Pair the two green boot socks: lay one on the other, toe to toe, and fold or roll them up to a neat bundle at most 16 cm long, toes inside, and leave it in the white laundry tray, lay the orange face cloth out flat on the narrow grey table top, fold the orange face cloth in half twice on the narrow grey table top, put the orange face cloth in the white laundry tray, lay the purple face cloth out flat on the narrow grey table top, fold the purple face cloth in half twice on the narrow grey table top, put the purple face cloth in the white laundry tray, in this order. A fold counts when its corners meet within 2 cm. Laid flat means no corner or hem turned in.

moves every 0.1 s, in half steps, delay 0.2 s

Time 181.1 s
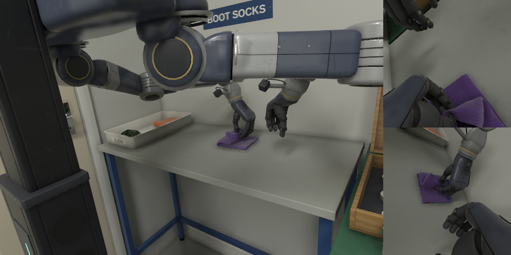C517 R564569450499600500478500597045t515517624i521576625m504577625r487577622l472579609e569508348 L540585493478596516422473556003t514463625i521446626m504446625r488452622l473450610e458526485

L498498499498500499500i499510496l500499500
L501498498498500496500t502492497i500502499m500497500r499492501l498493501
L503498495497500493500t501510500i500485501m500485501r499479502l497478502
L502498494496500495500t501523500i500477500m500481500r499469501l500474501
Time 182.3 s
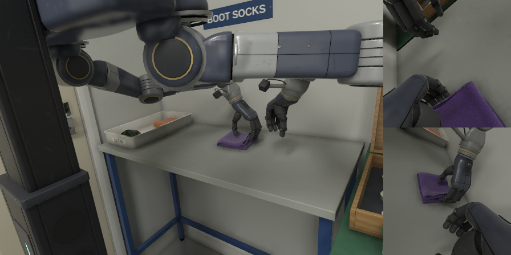C517 R564569450499600500478500597045t515517624i521576625m504577625r487577622l472579609e569508348 L543585491486599510420483557054t515488624i521419625m504419625r488419622l472416609e457528485

L502498497497500493500
L504496493497500493500
L507490490492500490500
L511484486488500485500e494504501
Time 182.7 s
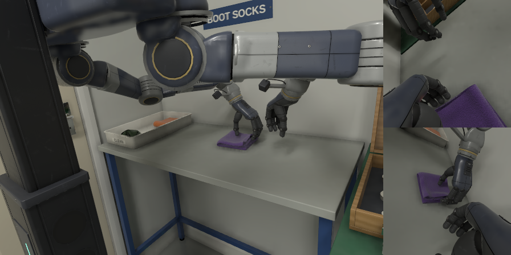C517 R564569450499600500478500597045t515517624i521576625m504577625r487577622l472579609e569508348 L545585490491599507419489558054t515488624i521419625m504419625r488418622l472416609e456530484

L513470487486500481500e490504505
L508454491487500480500e486506507
L490442505489500483500e476502515
L467440521492500490500
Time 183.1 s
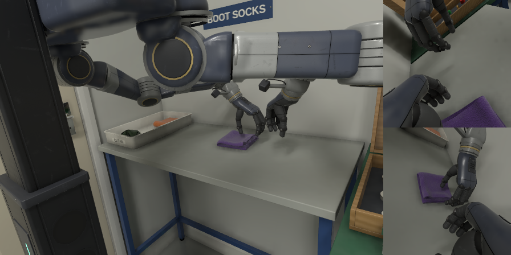C517 R564569450499600500478500597045t515517624i521576625m504577625r487577622l472579609e569508348 L549580487502600498419503558054t515488624i521419625m504419625r488418622l472416609e454531485

L440464537494500491500
L422492550494500491500
L415508554493500493500
L418510552494500494500e437520512
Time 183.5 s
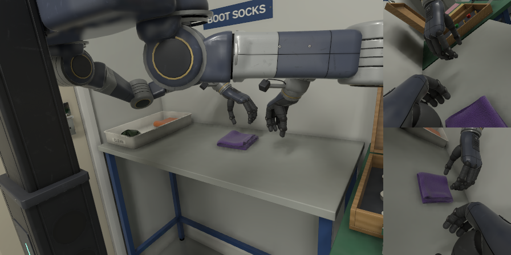C517 R564569449499600500478500597045t515517624i521576625m504577625r487577622l472579609e569508348 L540570493511599492419514557054t515488624i521419625m504419625r488418622l472416609e445533489

L432508542496500495500
L449506531496500495500
L471504515
L491502503
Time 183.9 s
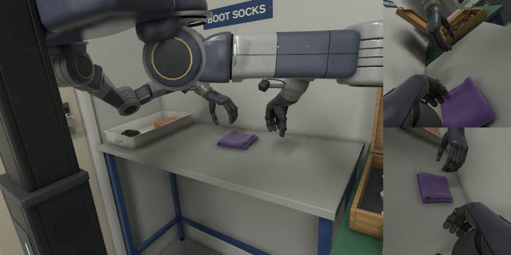C517 R564569450499600500478500597045t515517624i521576625m504577625r487577622l472579609e569508348 L524572503517598489420520557054t515488624i521419625m504419625r488418622l472416609e431538492

hold
hold
L498498499
hold
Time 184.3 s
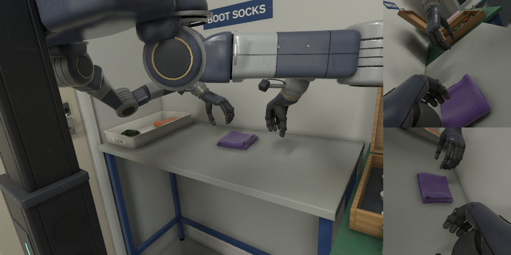C517 R564569450499600500478500597045t515517624i521576625m504577625r487577622l472579609e569508348 L522573504517598488420521557054t515488624i521419625m504419625r488418622l472416609e428540492

L505508496t500503500i500497500m500497500r500497500l500498500
L520524494
L529536492500502500500l500498500
L529540492
L522542493l500499500
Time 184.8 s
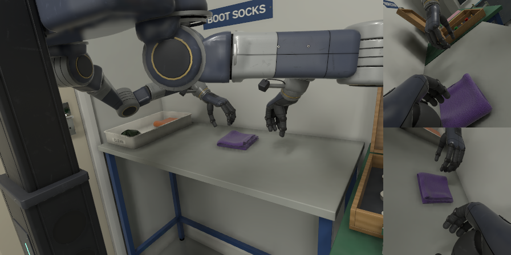C517 R564569450500600500478500597045t515517624i521576625m504577625r487577622l472579609e569508348 L525575504517598488420521557058t515490624i521417625m504417625r488416622l472414609e430540491

L512538496
L505534496
L501534496
L499526497
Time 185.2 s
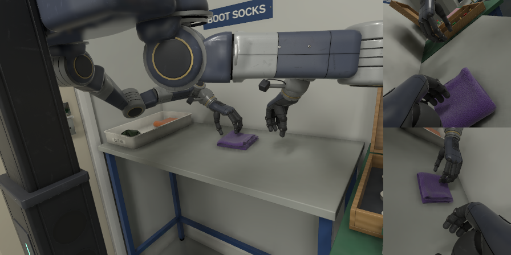C517 R564569450499600500478500597045t515517624i521576625m504577625r487577622l472579609e569508348 L530584503517598488421521557059t515490624i521416625m504416625r488416622l472413609e436541489

L499510497
L498508499
Lm501499500
hold
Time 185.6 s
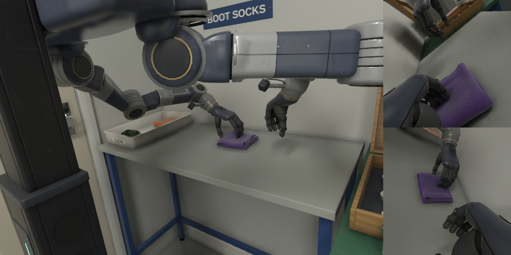C517 R564569449500600500478500597045t515517624i521576625m504577625r487577622l472579609e569508348 L530589502517598488421521557060t515491624i521416625m504416625r488416622l472413609e438542487

Lt499495500i500505500m500505500r500505500l500506500
Lt499495500
Li500505500m500505500r500505500l500505500
Lt499495500i500505500m500505500r500505500l500505500
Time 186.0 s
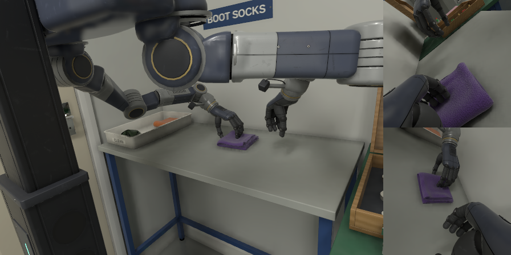C517 R564569450499600500478500597045t515517624i521576625m504577625r487577622l472579609e569508348 L531589503517598488421520557057t516490624i521418625m504418625r488418622l472417609e438542487

Li500505500m500505500r500505500l500506500
Lt500495500i500505500m500505500r500505500l500505500
Lt500495500i500505500m500505500r500505500l500505500
Lt500495500i500505500m500505500r500505500l500506500
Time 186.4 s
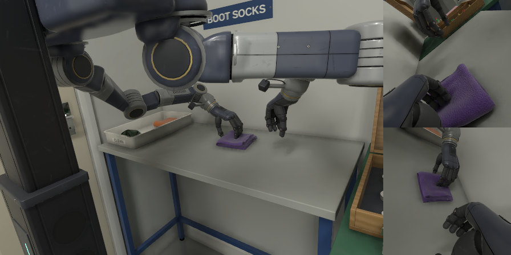C517 R564569450499600500478500597045t515517624i521576625m504577625r487577622l472579609e569508348 L531589503517598488421520557048t515487624i521423625m504424625r488424622l472424609e438542487

Lt500495500i500505500m500505500r500505500l500505500
Lt500495500i500505500m500505500r500506500l500505500
Lt500495500i500506500m500505500r500506500l500505500
Lt500495500i500506500m500505500r500506500l500505500
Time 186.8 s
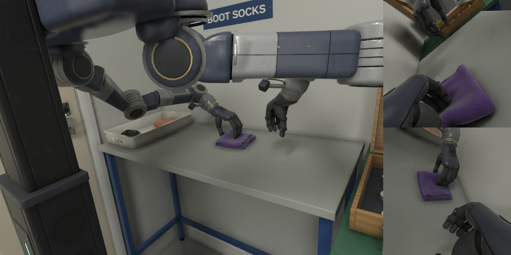C517 R564569449499600500478500597045t515517624i521576625m504577625r487577622l472579609e569508348 L531589502517598488421521557039t515482624i521428626m504429625r488430622l472430609e438542487

Lt500495500i500506500m500505500r500506500l501505500
Lt500495500i500507500m500506500r500506499l501505500
Lt500495500i500508499m500506500r500507499l500505500
Lt500494500i500508499m500506500r500506499l500505500
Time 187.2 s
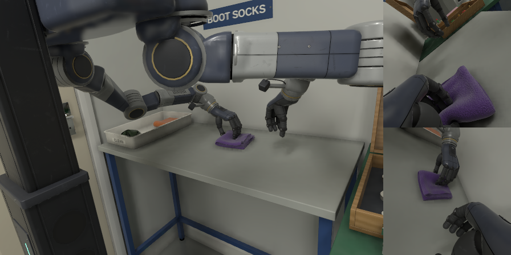C517 R564569449499600500478500597045t515517624i521576625m504577625r487577622l472579609e569508348 L531589502518598488421521557029t515477624i521433626m504434626r488436622l472437609e438542487

Lt500494500i500508499m500506500r500505500l500505500
Lt500494500m500506500r500505500l500505500
Lt500493499i500508499m500506499r500505500l500505500
L493506500501500503500t500492499i500502499m500501499r500506500l500505500
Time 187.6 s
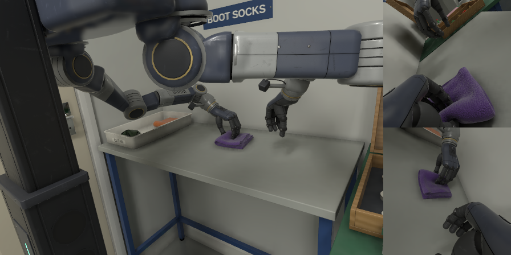C517 R564569449499600500478500597045t515517624i521576625m504577625r487577622l472579609e569508348 L531589502518598488421522557019t515473625i521439626m504440626r488443622l472443609e438542487

Lt500491498i500506498m500503498l500501500
Lt501484496i499510497m500506498
Lt502477492i499514495m501508497
Lt502477492i499515495m501508497
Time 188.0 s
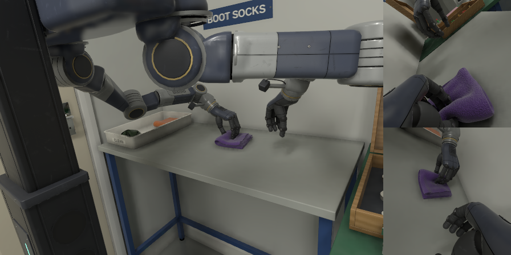C517 R564569450499600500478500597045t515517624i521576625m504577625r487577622l472579609e569508348 L531589502518598488421521557015t515470625i521440626m504441625r487447623l472448609e438542487

L494508501t503478492
hold
Lm500508497l500501500
hold
L496494499t503478492r500503499
L499470497e498484511
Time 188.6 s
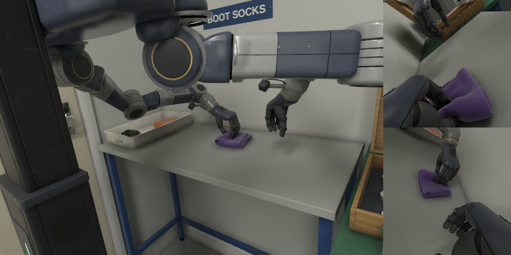C517 R564569449499600500478500597045t515517624i521576625m504577625r487577622l472579609e569508348 L531589502518598488421521557010t515467624i521441626m504442625r487447623l472447609e438542487

L501446496i499515494m501508497
L504430493
L504422493
L504412493
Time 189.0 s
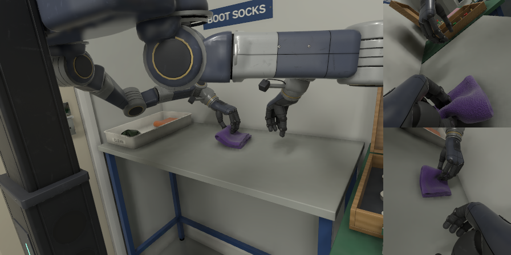C517 R564569450499600500478500597045t515517624i521576625m504577625r487577622l472579609e569508348 L532581502517598488421521557010t515467624i521442626m504443626r487448623l472448609e437540489

L504414493
L504428493e509466515
L503452495e507472512
L498480499
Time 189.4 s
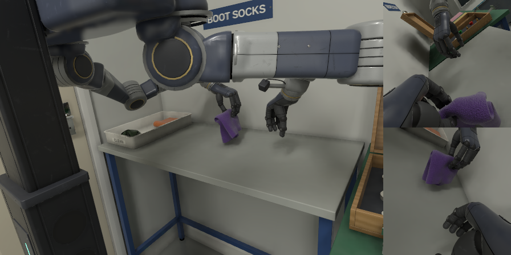C517 R564569450499600500478500597045t515517624i521576625m504577625r487577622l472579609e569508348 L533563500517598488421520557010t515467624i521442626m504443626r487448623l472448609e438534492

L497496498
hold
hold
hold
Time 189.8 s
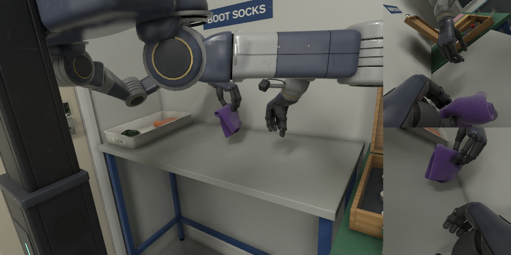C517 R564569450499600500478500597045t515517624i521576625m504577625r487577622l472579609e569508348 L534559500517598488421520557010t515467624i521442626m504443626r487448623l472448609e438530494

hold
hold
hold
hold
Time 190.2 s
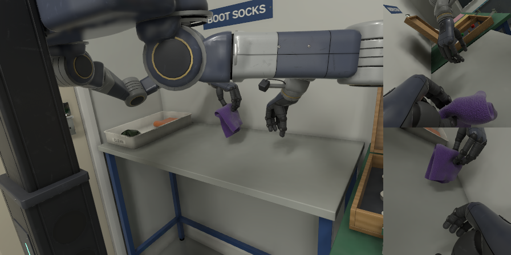C517 R564569450499600500478500597045t515517624i521576625m504577625r487577622l472579609e569508348 L534559500517598488421521557010t515467624i521442626m504443626r487448623l472448609e438531494

hold
hold
hold
hold
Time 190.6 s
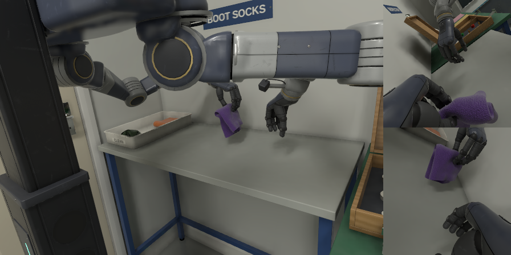C517 R564569450499600500478500597045t515517624i521576625m504577625r487577622l472579609e569508348 L534559500517598488421521557010t515467624i521442626m504443626r487448623l472448609e438531494

hold
hold
hold
L473492516501486498500
